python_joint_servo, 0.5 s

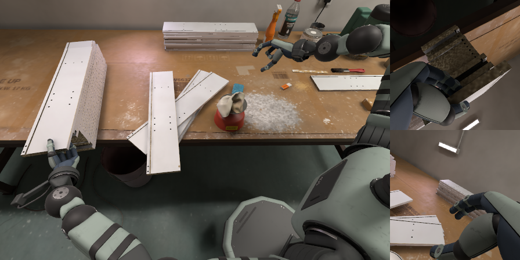R joints 158 54 62 124 68 10 13, 505 -215 1043, 47 35 -81, 84 -45 30, 54, tips 12 6 105, 20 72 105, 6 73 106, -9 33 56. L joints 105 51 58 47 -5 -25 117, 758 450 967, 89 -18 41, -36 26 90, 12, tips 12 -28 102, 18 -50 105, 3 -55 105, -10 -56 102. Torso joints 542. Camera 271 369 1428, 40 -43 -81, -72 -69 2
right.servo_j([2.766, 0.934, 1.078, 2.160, 1.182, 0.166, 0.220])
right.gripper.move(0.054)
right.move_thumb(0.012, 0.006, 0.105)
right.move_index(0.020, 0.072, 0.105)
right.move_middle(0.006, 0.073, 0.106)
right.move_ring(-0.009, 0.033, 0.056)
left.servo_j([1.833, 0.892, 1.010, 0.825, -0.085, -0.435, 2.044])
left.gripper.move(0.012)
left.move_thumb(0.012, -0.028, 0.102)
left.move_index(0.018, -0.050, 0.105)
left.move_middle(0.003, -0.055, 0.105)
left.move_ring(-0.010, -0.056, 0.102)
torso.move(0.542)

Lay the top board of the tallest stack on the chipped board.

right.servo_j([2.767, 0.936, 1.078, 2.162, 1.183, 0.167, 0.221])
right.move_thumb(0.012, 0.006, 0.104)
right.move_ring(-0.009, 0.033, 0.055)
left.servo_j([1.829, 0.896, 1.045, 0.820, -0.120, -0.429, 2.059])
left.gripper.move(0.000)
left.move_thumb(0.016, -0.051, 0.093)
left.move_index(0.016, -0.034, 0.097)
left.move_middle(0.004, -0.045, 0.101)
left.move_ring(-0.010, -0.049, 0.101)
